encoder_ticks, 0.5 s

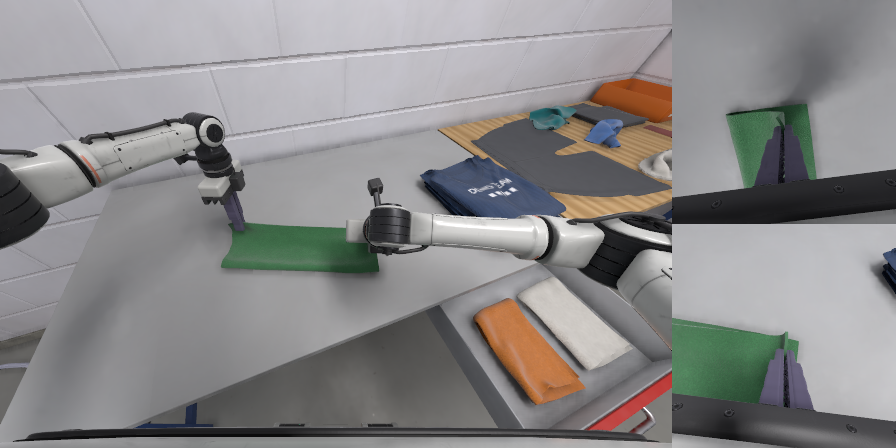R joints 70 29 -91 109 -146 82 86, 535 -89 853, 59 -2 -80, -3 -100 0, 3. L joints 86 32 -96 60 94 -86 -64, 566 269 859, -11 0 -99, 99 -3 -11, 3. Torso joints 359. Base. Head 0 48. Camera 149 0 1327, 67 0 -74, 0 -100 0
2849,2380,1016,3287,386,2984,3027,3,3026,2415,953,2732,3119,1064,1318,3,359,0,0,2048,2048,2594

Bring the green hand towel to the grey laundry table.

2819,2370,998,3256,330,2963,3051,0,2989,2361,954,2632,3108,1084,1274,0,359,0,0,2048,2048,2594
